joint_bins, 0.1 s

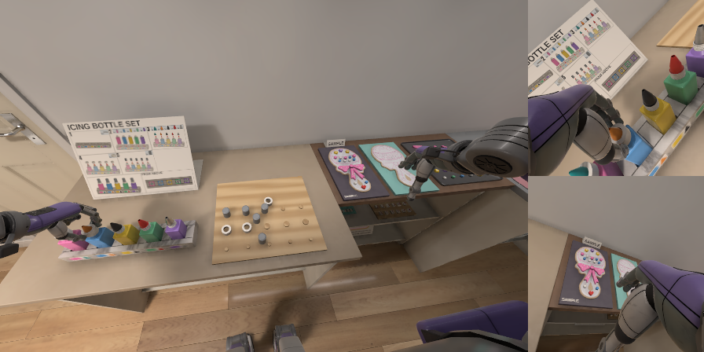R joints 110 104 -111 127 50 -64 62, 332 -450 1062, 0 0 -100, 88 -48 0, 96, tips 15 -12 123, 21 106 124, 4 106 125, -13 107 122. L joints 72 87 -95 92 110 -25 -33, 383 459 942, -1 0 -100, -93 36 1, 27, tips 15 -26 124, 24 -68 126, 6 -67 125, -10 -42 56. Torso joints 536. Base. Camera 85 -12 1429, 65 -10 -75, -15 -99 0

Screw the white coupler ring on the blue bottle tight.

128 128 128 128 128 128 128 255 128 128 128 128 128 128 128 128 128 128 128 128 126 122 133 114 150 108 85 31 128 128 128 128 128 128 128 128 128 128 128 128 128 128 128 128
